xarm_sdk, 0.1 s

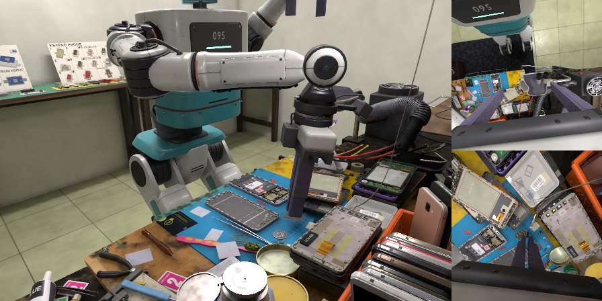R 572 -218 32, -9 -8 -99, 71 -70 0, 7. L 380 88 386, 0 0 -100, 0 100 0, 128. Camera 843 -653 341, -67 65 -36, 70 71 -3
right.set_servo_cartesian([571.6, -217.8, 32.0, -179.7, 6.9, 45.3])
right.set_gripper_position(47)
left.set_servo_cartesian([380.1, 88.2, 385.7, -180.0, 0.1, -179.9])
left.set_gripper_position(850)

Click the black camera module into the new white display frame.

right.set_servo_cartesian([565.8, -214.0, 36.9, -179.7, 6.9, 25.7])
right.set_gripper_position(49)
left.set_servo_cartesian([380.0, 88.0, 385.7, -180.0, 0.1, -179.9])
